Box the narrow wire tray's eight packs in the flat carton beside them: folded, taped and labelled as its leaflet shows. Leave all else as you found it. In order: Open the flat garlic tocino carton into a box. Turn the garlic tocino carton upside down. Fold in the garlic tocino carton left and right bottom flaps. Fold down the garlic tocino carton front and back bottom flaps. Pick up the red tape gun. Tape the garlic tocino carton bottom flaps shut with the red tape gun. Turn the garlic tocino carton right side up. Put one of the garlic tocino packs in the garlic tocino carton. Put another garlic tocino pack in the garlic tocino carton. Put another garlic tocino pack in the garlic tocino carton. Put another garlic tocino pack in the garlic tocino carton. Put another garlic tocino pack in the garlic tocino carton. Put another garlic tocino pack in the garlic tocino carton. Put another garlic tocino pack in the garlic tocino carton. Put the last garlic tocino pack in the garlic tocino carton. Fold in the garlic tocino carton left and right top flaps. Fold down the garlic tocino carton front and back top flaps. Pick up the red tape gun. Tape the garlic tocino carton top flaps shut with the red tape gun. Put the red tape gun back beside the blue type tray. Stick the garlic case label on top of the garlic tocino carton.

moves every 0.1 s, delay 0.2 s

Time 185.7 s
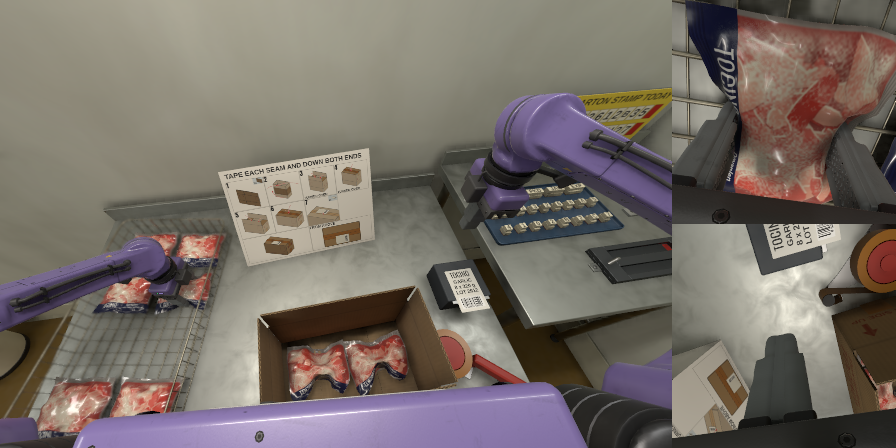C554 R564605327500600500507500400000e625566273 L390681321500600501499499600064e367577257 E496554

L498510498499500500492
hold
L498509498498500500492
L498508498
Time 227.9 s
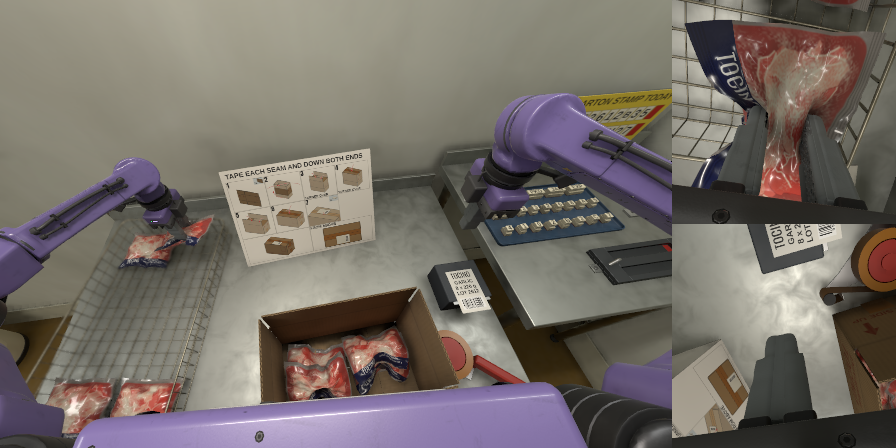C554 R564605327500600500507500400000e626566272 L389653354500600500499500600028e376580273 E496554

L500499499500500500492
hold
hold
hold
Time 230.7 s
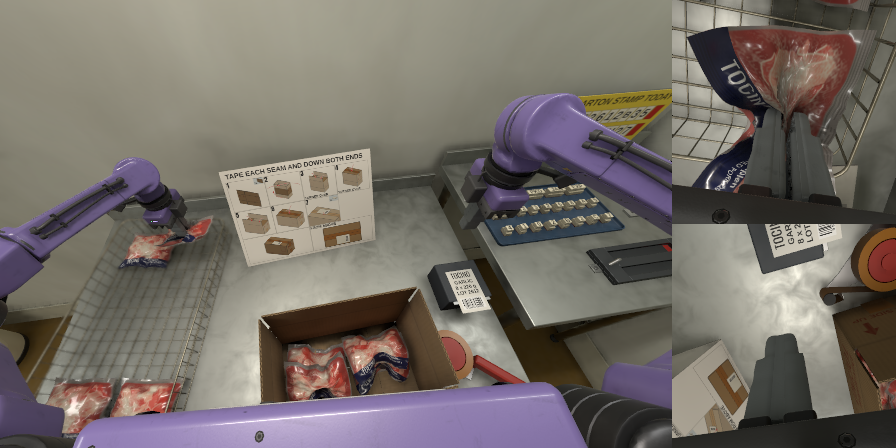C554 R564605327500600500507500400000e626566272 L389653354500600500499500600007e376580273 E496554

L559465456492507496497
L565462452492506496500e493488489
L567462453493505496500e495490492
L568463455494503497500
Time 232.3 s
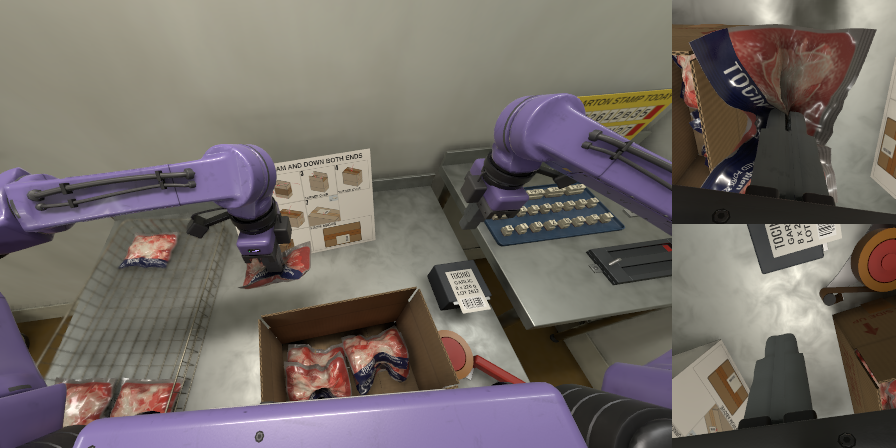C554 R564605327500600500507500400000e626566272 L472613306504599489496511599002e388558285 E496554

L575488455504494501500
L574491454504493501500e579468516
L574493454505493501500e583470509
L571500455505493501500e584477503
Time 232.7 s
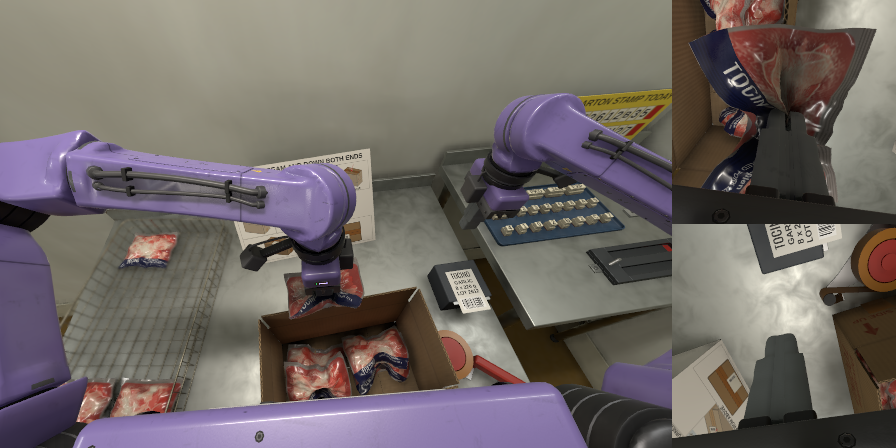C554 R564605327500600500507500400000e626566272 L496608293502600494489506599002e408546295 E496554

L559521463504495501500e575491502
L544546473503496500500e561510505
L526567485e544527510
L514579494e532537512
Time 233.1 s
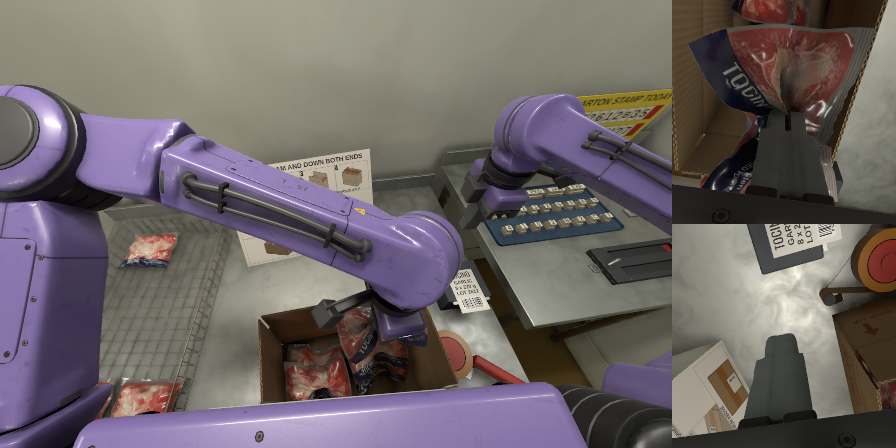C554 R564605327500600500507500400000e625566273 L516609281500600499483501598002e435538298 E496554

L507584499e527543512
L505586500e526546510
L505586499e525548508
L505582499e523547505
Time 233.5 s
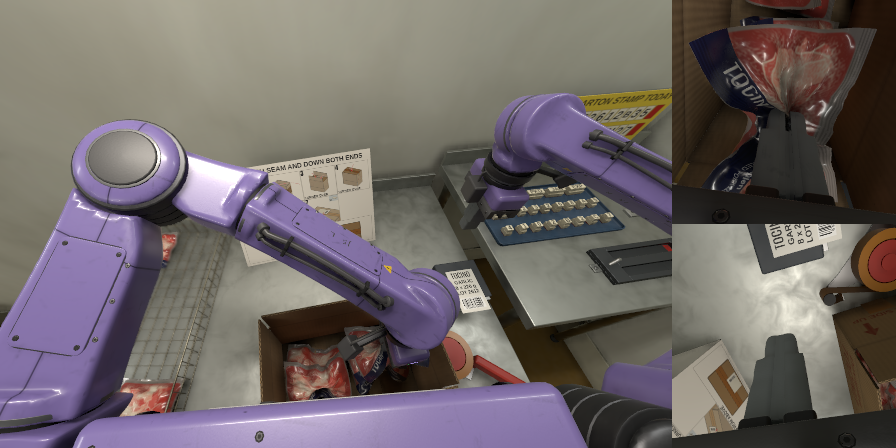C554 R564605327500600500507500400000e626566272 L523636277499600500481500598002e449548301 E496554

L504564499e519539502
L503542499
L501521499
hold
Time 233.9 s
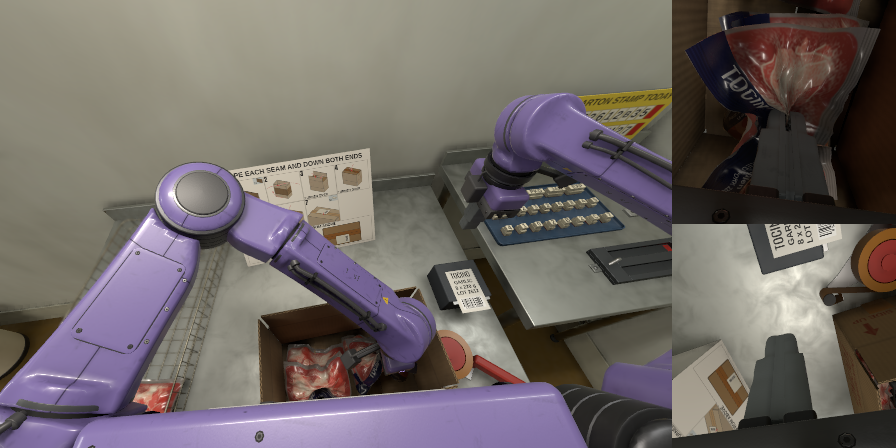C554 R564605327500600500507500400000e625566272 L524659277499600500481500598002e456563303 E496554

hold
hold
hold
hold
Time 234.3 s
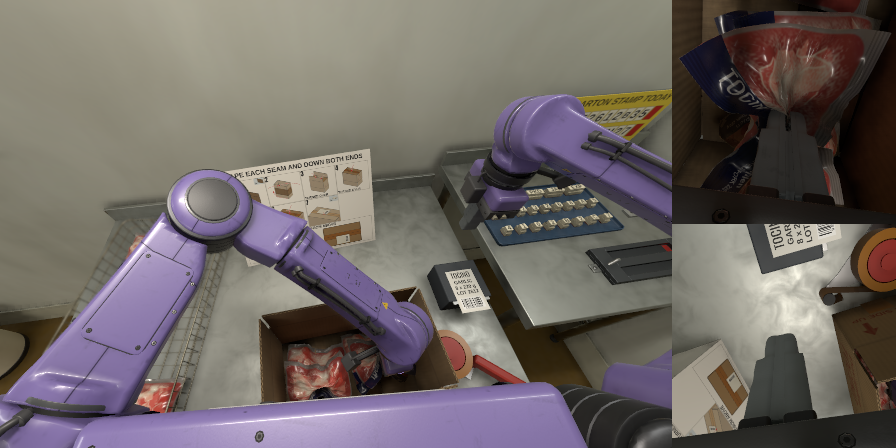C554 R564605327500600500507500400000e626566273 L525663278500600501481499598002e458566304 E496554

hold
hold
hold
hold
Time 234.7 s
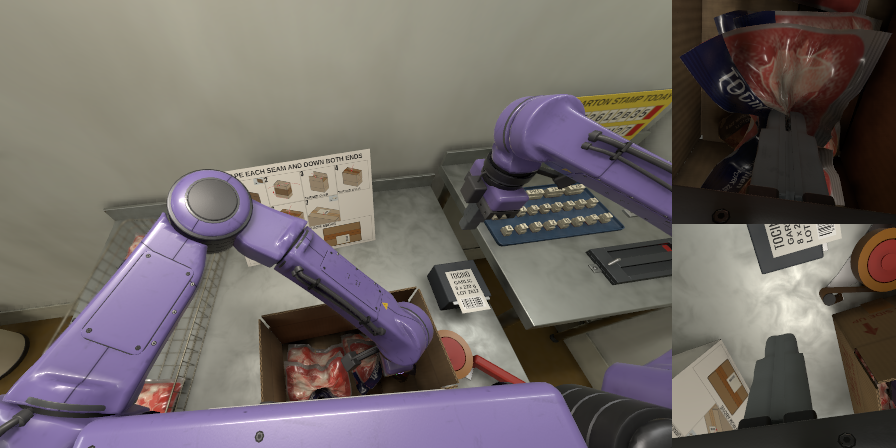C554 R564605327500600500507500400000e626566273 L525663277500600501481499598002e458566304 E496554

hold
hold
hold
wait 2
L500504500499500500540
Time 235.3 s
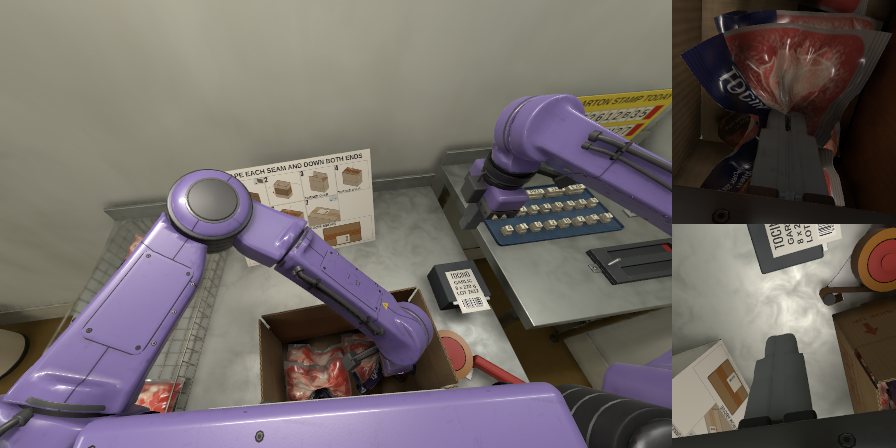C554 R564605327500600500507500400000e626566273 L525663277500600501481499598002e458566304 E496554

L500504500499500500540
L500504501500500500540
L500504501500500500540
L500503500500500500538
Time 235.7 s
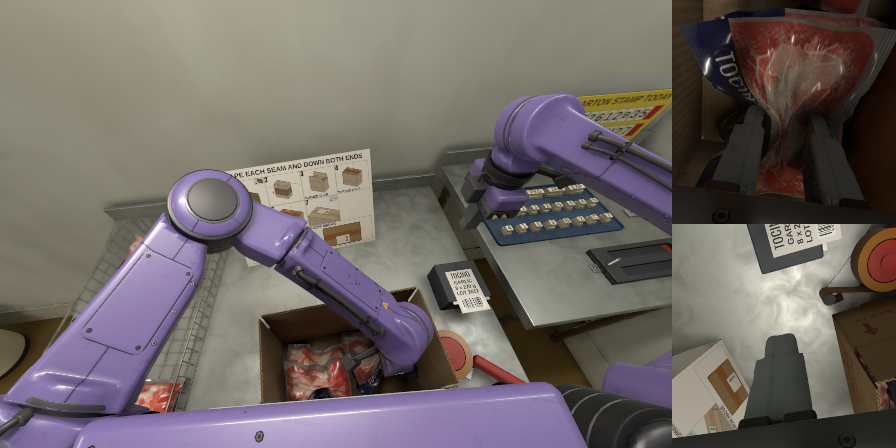C554 R564605327500600500507500400000e626566273 L525663277500600500481500598032e458566304 E496554

hold
L500499499
L498477499
L497450499e484470500
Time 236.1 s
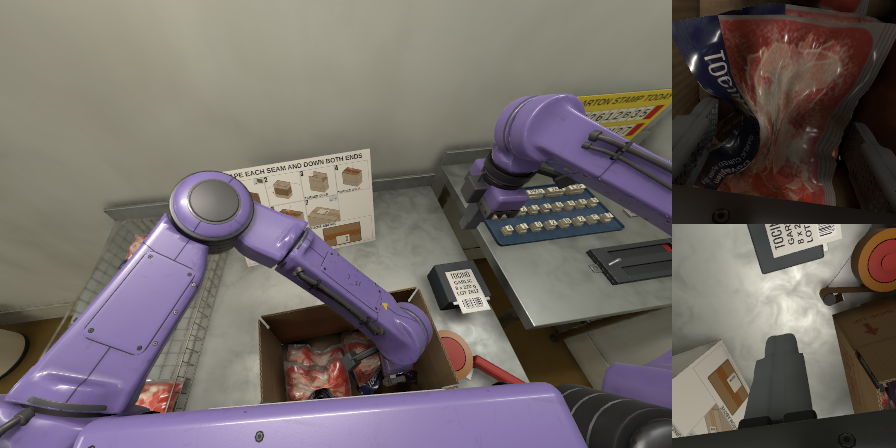C554 R564605327500600500507500400000e626566272 L525664277500600500481500598094e458566303 E496554

L496426500e477457498
L495416499e475454495
L494413499e475453491
L494413499e475454488
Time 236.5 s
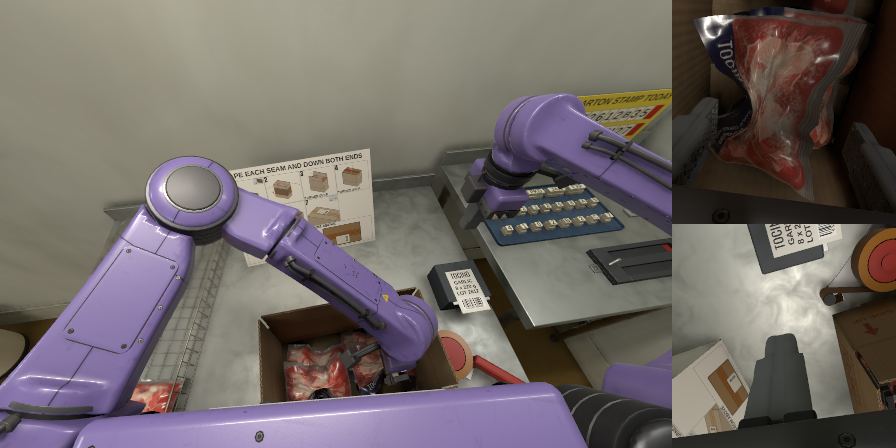C554 R564605327500600500507500400000e625566272 L524652277500600500481500598094e454559303 E496554

L487418503499501501500e469459487
L477425509e461466488
L458447519498502503500e447481493
L441472530497503503500e435498496
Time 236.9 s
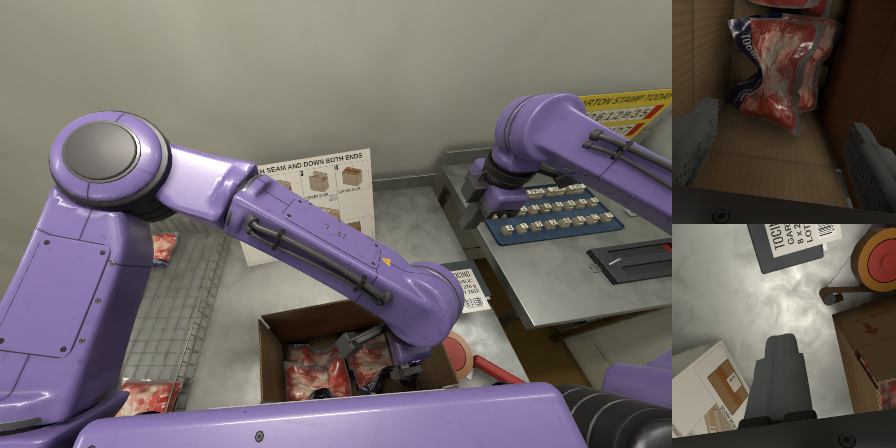C554 R564605327500600500507500400000e626566272 L522624277500600500481500598094e445544300 E496554

L427494537496504504500e426511496
L422505540495505504500e423519492
L420509540495505504500e424521485
L421510539496505504500e428524479
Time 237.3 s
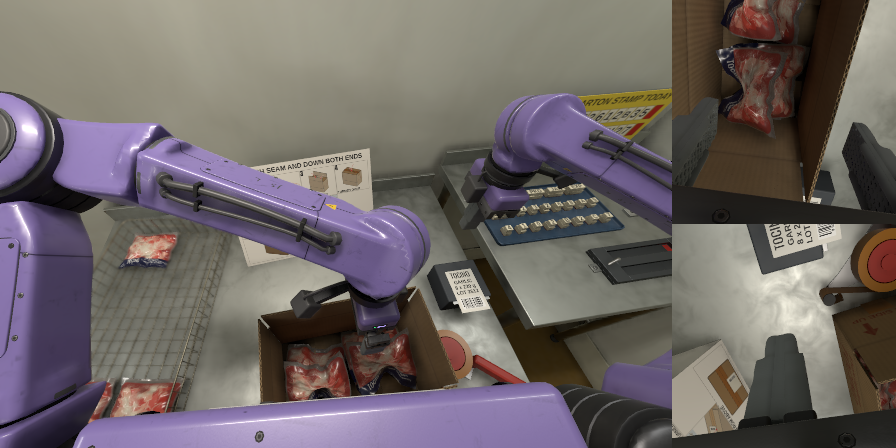C554 R564605327500600500507500400000e625566273 L506610285498600498484502599094e425540298 E496554

L421511538496504504500e432525474
L421513537496504504500e437527470
L420515537497504503500e444526466
L420517538497504503500e450528465
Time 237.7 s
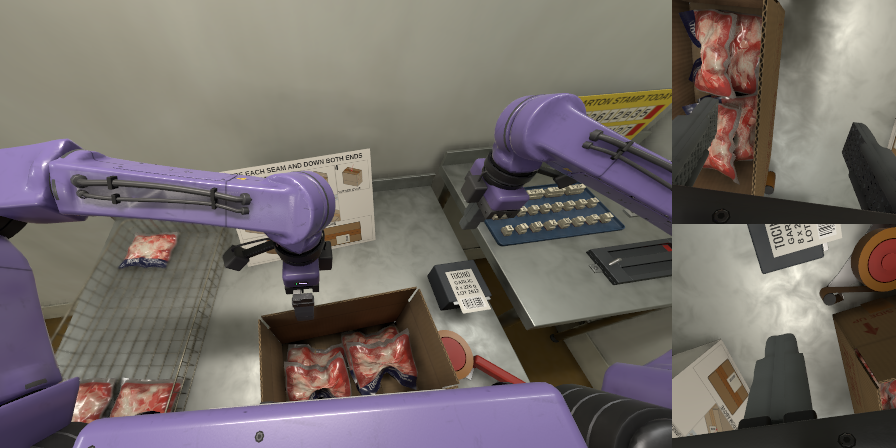C554 R564605327500600500507500400000e626566272 L480613298495600493489506599094e401548292 E496554

L420520537498504503500
L421521537499503503500
L421523536500503503500
L421524535500502503500e475522469
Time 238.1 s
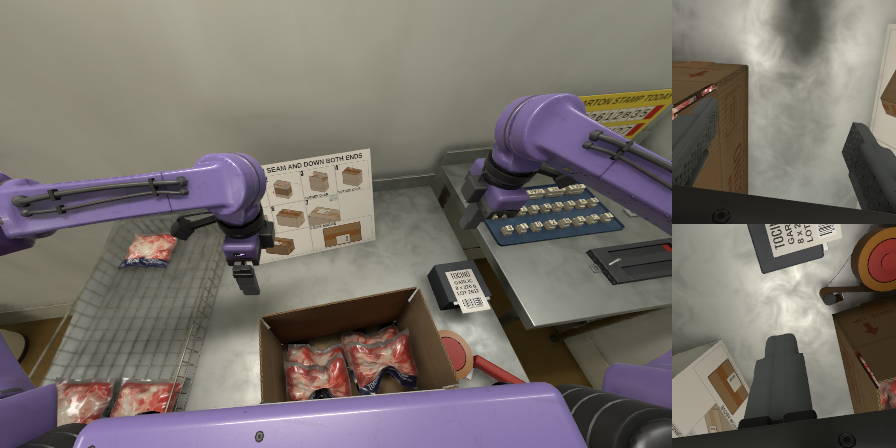C554 R564605327500600500507500400000e626566272 L455618310492599490493510599094e383557281 E496554

L420526535501502504500e479523472
L420527535501502504500e484522477
L420527535
L421528534501501503500
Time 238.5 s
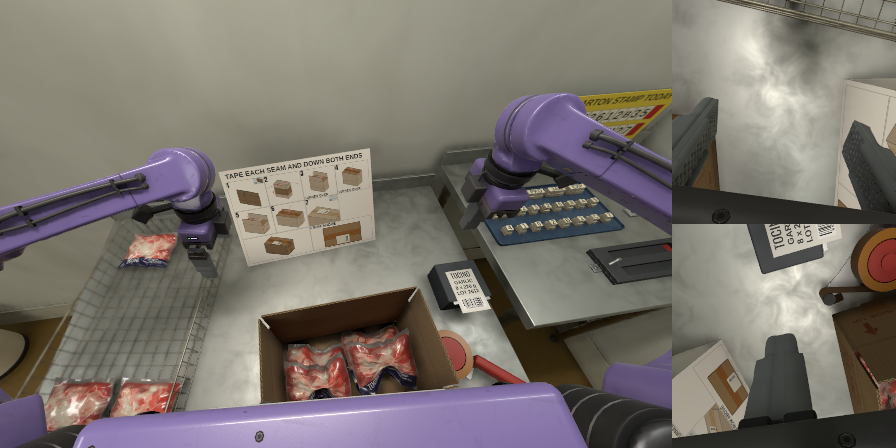C554 R564605327500600500507500400000e626566272 L429625322490599490496510599094e374564270 E496554

L421529533502501503500
L422530533503502503500
L421530533503502503500
Re500499500 L421529534503501503500e503514506
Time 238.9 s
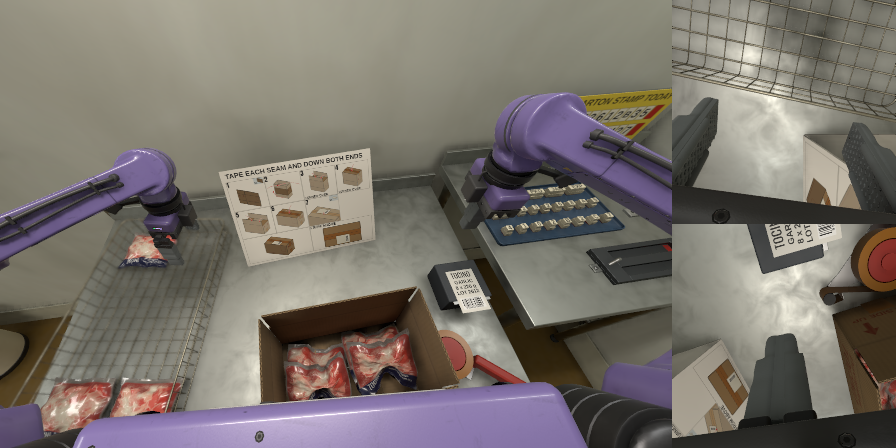C554 R564605327500600500507500400000e626566272 L407633332487599491497509600094e371569265 E496554

L421529534503501504500e506515510
L421530533504501504500
L421530533505501504500
L422529531505500505500
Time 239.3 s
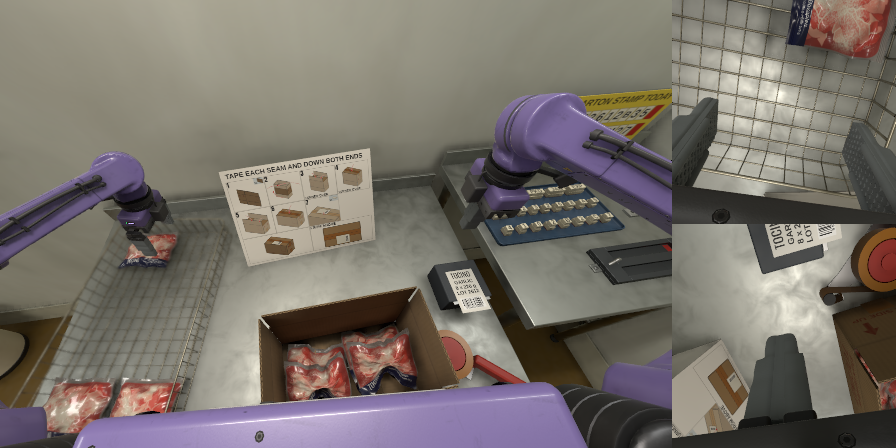C554 R564605327500600500507500400000e626566272 L382642343485599493498506600094e372573267 E496554

L440522523505500504500
L464513513
hold
hold
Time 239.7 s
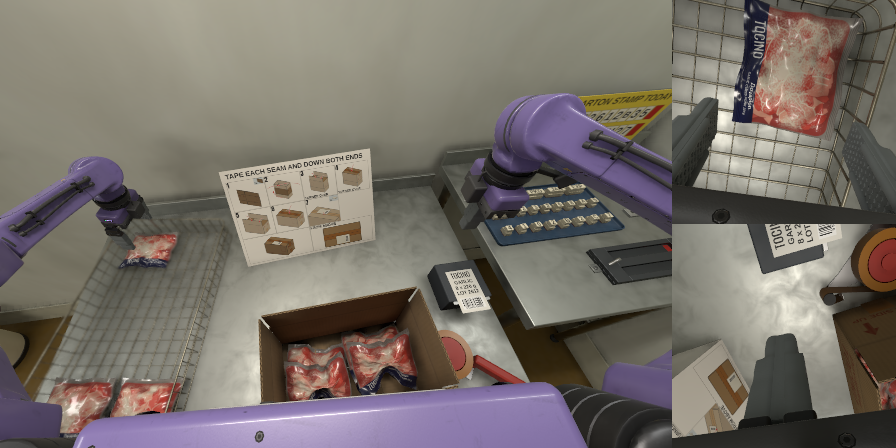C554 R564605327500600500507500400000e626566272 L354653354481598498498502600094e377578275 E496554

hold
L500500500
L500507500
L500523500
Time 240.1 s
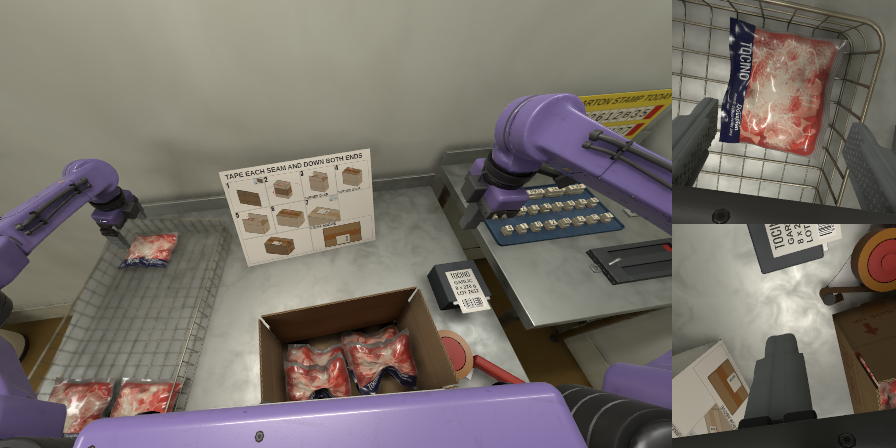C554 R564605327500600500507500400000e626566273 L351654355480598500499500600094e377579276 E496554

L500540498e507520507
L500551498
L500553498
L500547499
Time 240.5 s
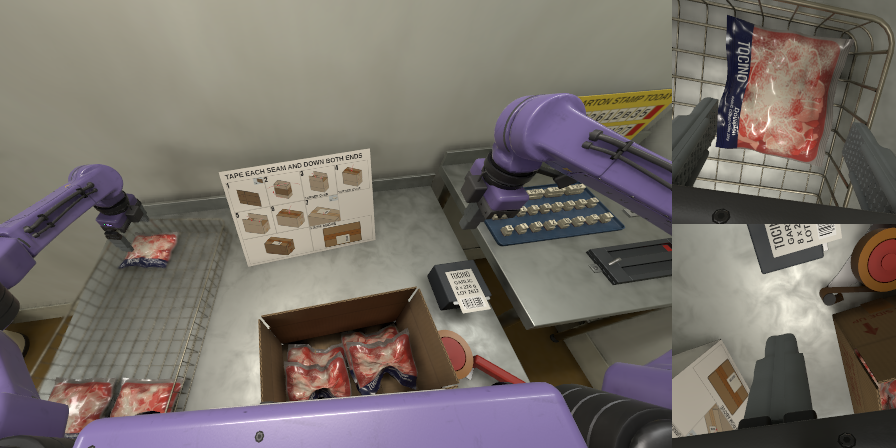C554 R564605327500600500507500400000e626566272 L351660355479598500499500600094e378581277 E496554

L500541499
L500537499
L501531499
L500525499
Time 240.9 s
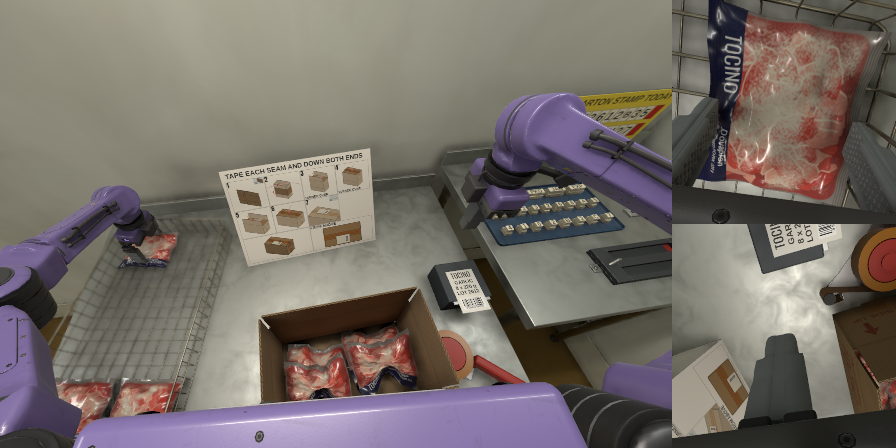C554 R564605327500600500507500400000e626566272 L351674355479598500499500600094e383589280 E496554

L500519500499501500492
hold
L499514500498501499492
hold
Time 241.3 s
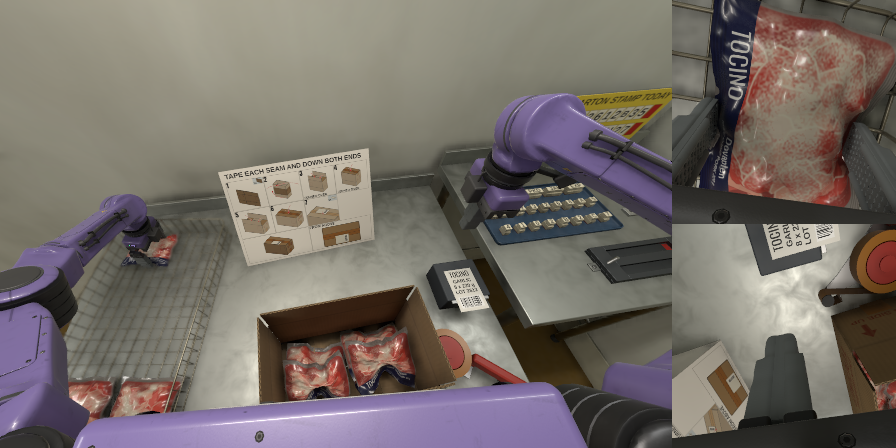C554 R563605327500600500507500400000e624566274 L350681356479598502498498600089e385593284 E496554

L499513499498500500492
hold
L499513499499500500492
hold
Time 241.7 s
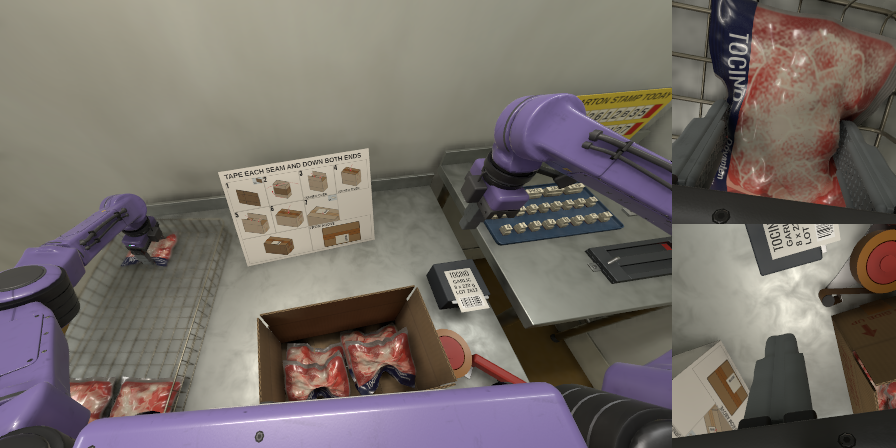C554 R563605327500600500507500400000e624566273 L350681356479598501499499600077e385593284 E496554

L499513499499501499492
hold
L499513499499500500492
L499513499499500500500
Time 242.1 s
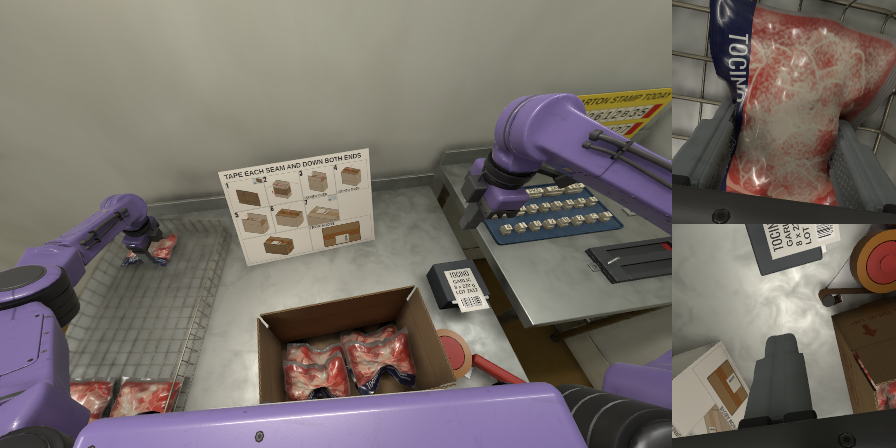C554 R563605327500600500507500400000e624566274 L350681356479598501498499600068e385593284 E496554

L499513499499500500492
hold
L504512499498500497492
L515512499498500492500
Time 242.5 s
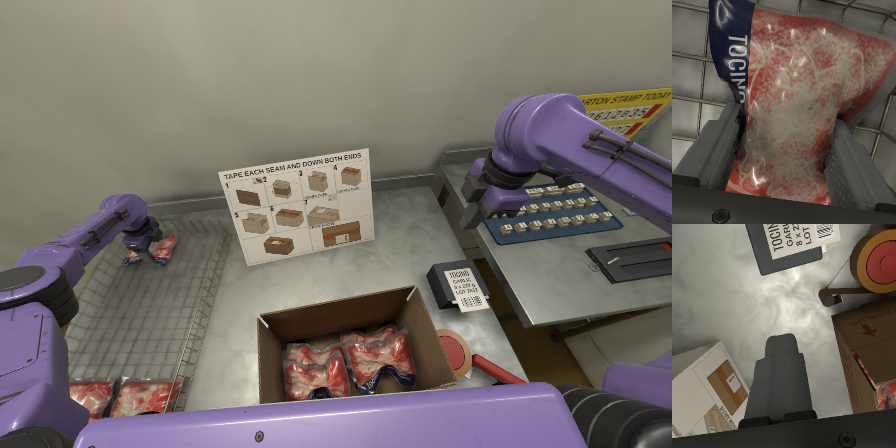C554 R563605327500600500507500400000e624566274 L350681356479598501499499600061e385593284 E496554

L527511499498500486492
L536511499498501482500
L535510499498501483492
L526509499498501488500
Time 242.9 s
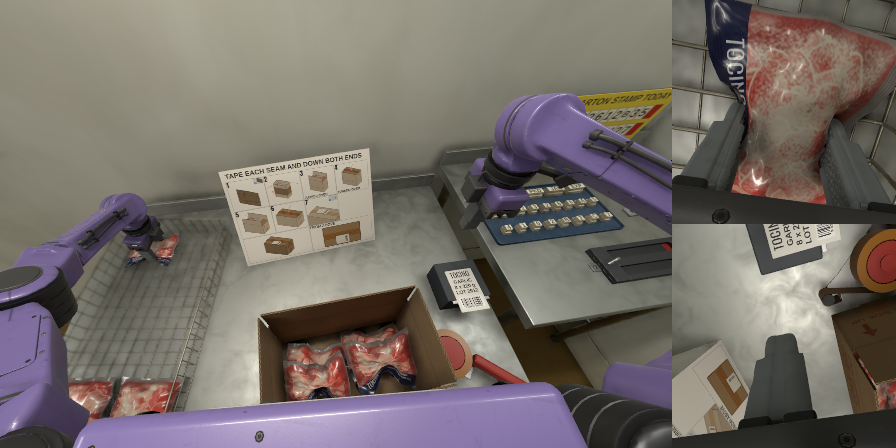C554 R564605327500600500507500400000e625566273 L353681356484599501498499600055e385592283 E496554

L515507499498501493492
L506505498
L503499498
L502491498e495497495
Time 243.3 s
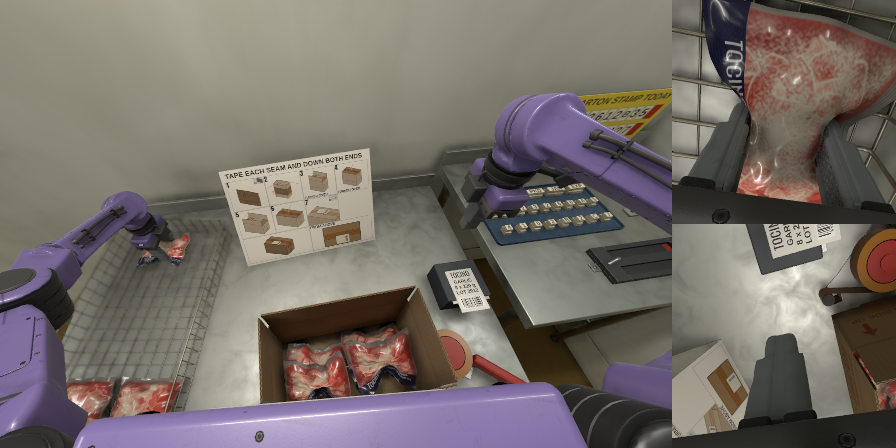C554 R564605327500600500507500400000e625566273 L362681356498600501498499600050e384592282 E496554

L501477499498500499492e490490490
L501457499e485481487
L500438500e481472483
L500426499500500500500
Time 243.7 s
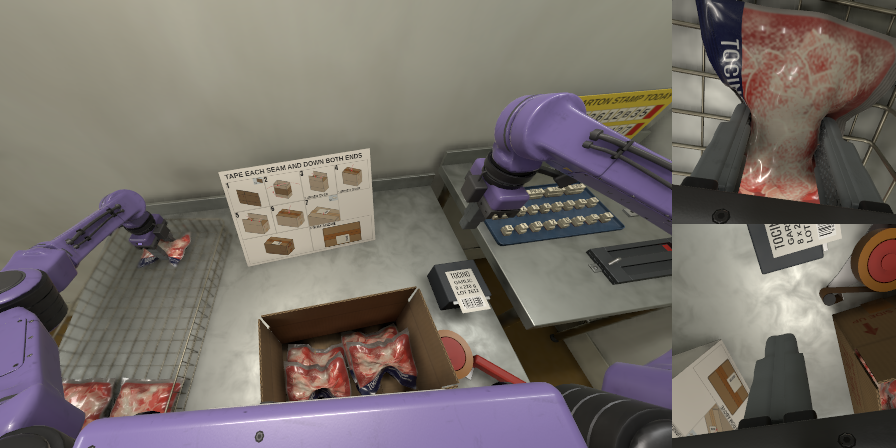C554 R564605327500600500507500400000e626566272 L363679355500600500499500600048e383591280 E496554

L500432499500500500492
L500454499
hold
hold
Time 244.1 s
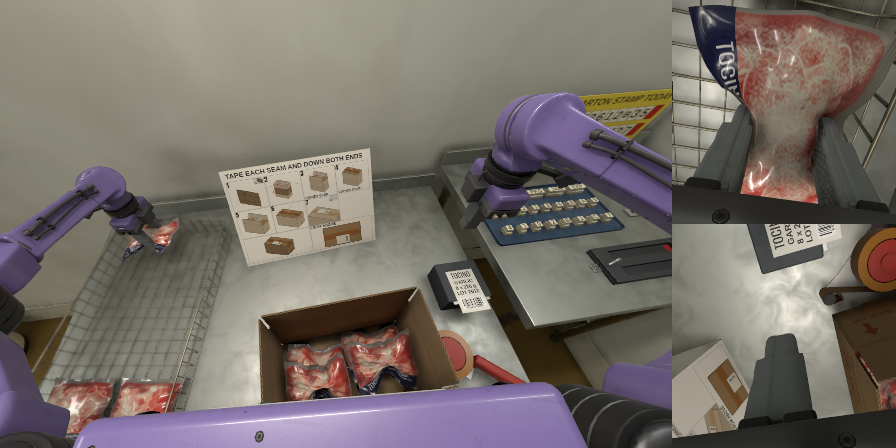C554 R564605327500600500507500400000e626566273 L363658355500600500499500600046e377582275 E496554

L500498501500500500492
hold
hold
L501499499
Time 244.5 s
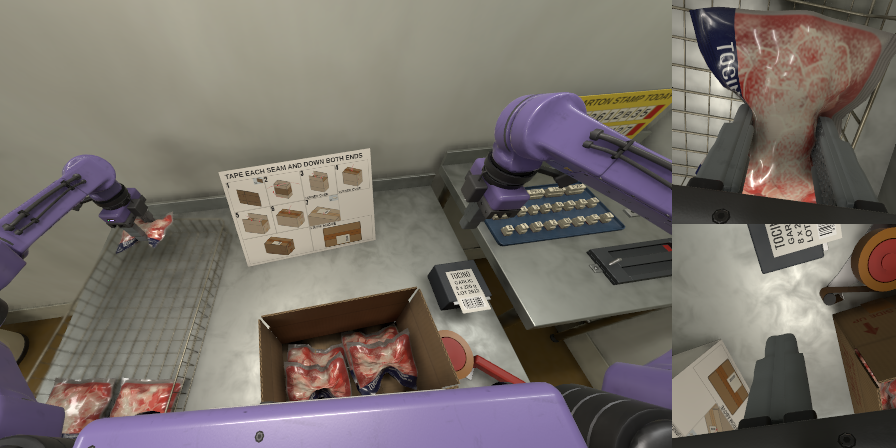C554 R564605327500600500507500400000e626566272 L363653355500600500499500600044e376580274 E496554

L501499499500500500492
L500500500
hold
hold
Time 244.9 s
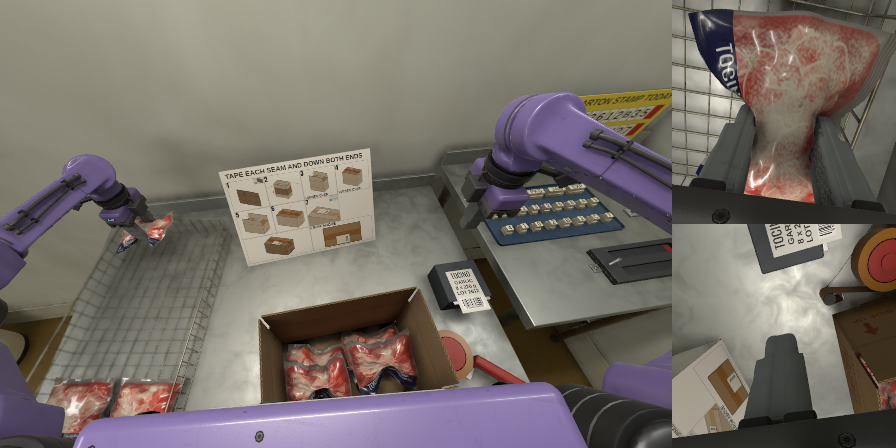C554 R564605327500600500507500400000e626566272 L363653355500600500499500600042e376579274 E496554

L501499499500500500492
hold
hold
L500499500
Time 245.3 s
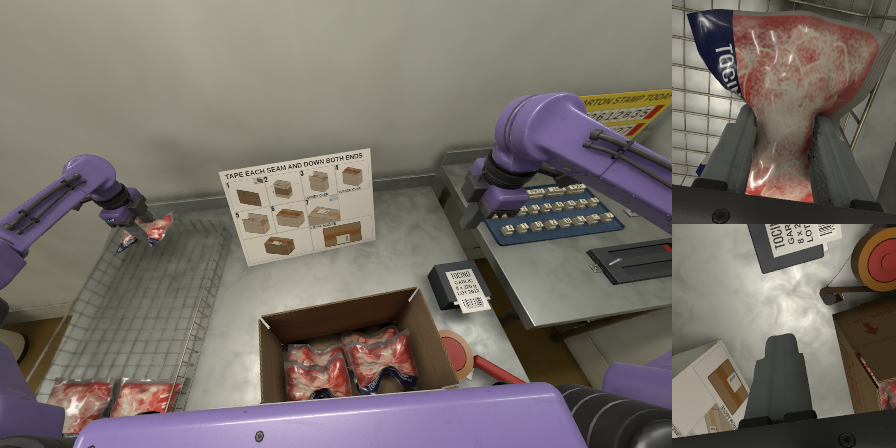C554 R564605327500600500507500400000e626566272 L363653355500600500499500600041e376580274 E496554

L500499500500500500492
hold
L500499500
hold
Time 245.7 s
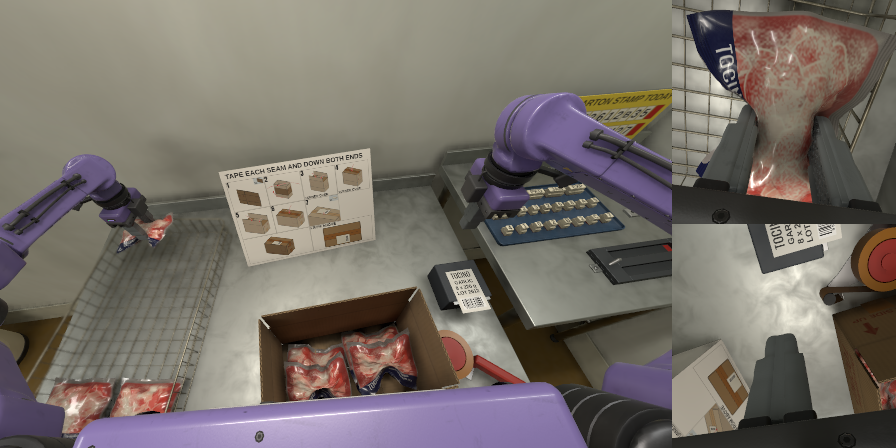C554 R564605327500600500507500400000e626566272 L363653355500600500499500600039e376579274 E496554

L500499500500500500492
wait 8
L500499499500500500492
hold
hold
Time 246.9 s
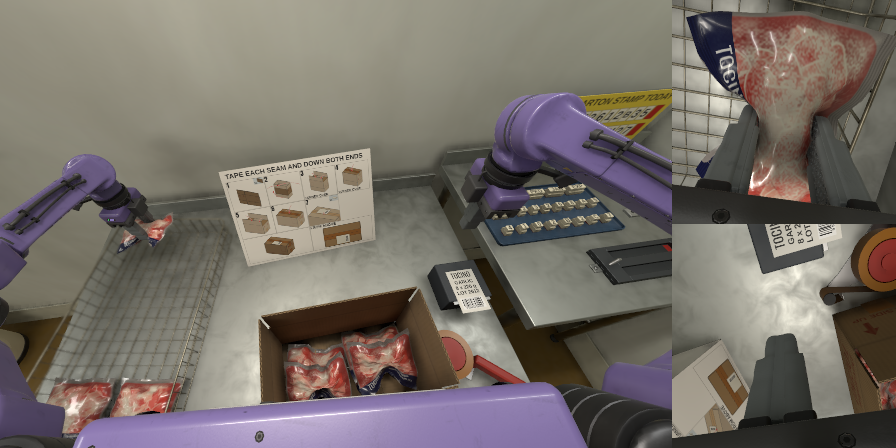C554 R564605327500600500507500400000e626566272 L363653355500600500499500600038e376579274 E496554

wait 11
L500499500500500500492
hold
hold
hold
hold
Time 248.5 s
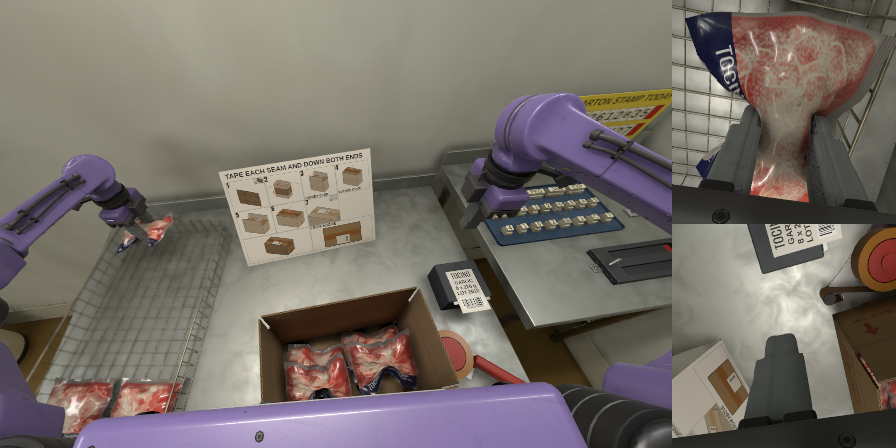C554 R564605327500600500507500400000e626566272 L363653355500600500499500600036e376579274 E496554

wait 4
L524488487499499500500
L547478475498497499500
L566468464497496499500e480485465
L572466459496495498500e484488469
L573465458496495498500
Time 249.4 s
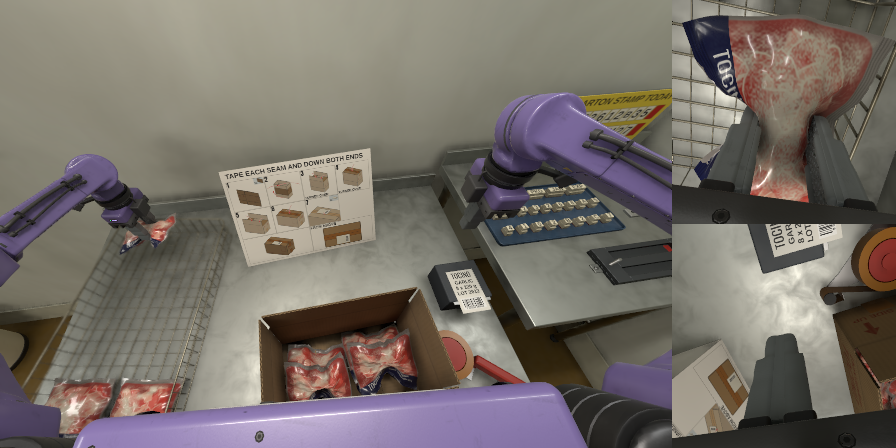C554 R564605327500600500507500400000e626566272 L366652353500600499498501600036e374578270 E496554

L573466459496495498500
L572466459497495498500
L572467459497495498500
L572466458497495498500
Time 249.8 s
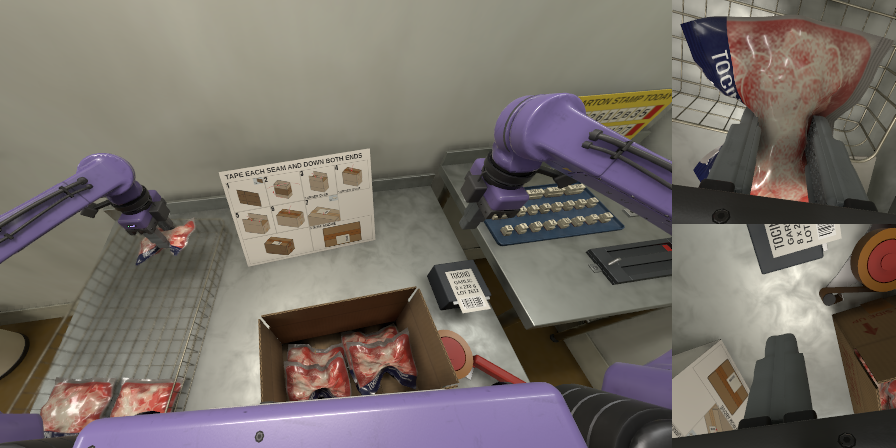C554 R564605327500600500507500400000e626566273 L389641341502600497493503600036e369574261 E496554

L572467458497495499492e501492503
L572467458498495499500
L572468459498495499500
L572468458499495499500
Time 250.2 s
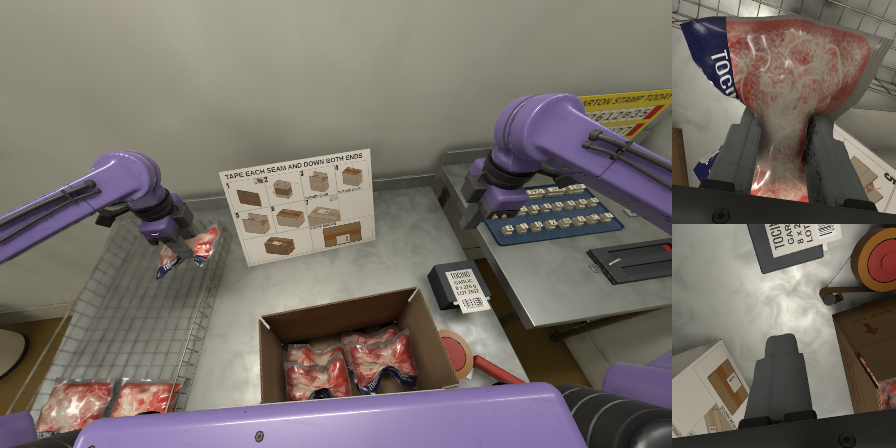C554 R564605327500600500507500400000e626566272 L413630328503600494487506599036e368570259 E496554

L572469457499495499500
L572471455500496500500
L572473453500497501500e526474537
L571477452
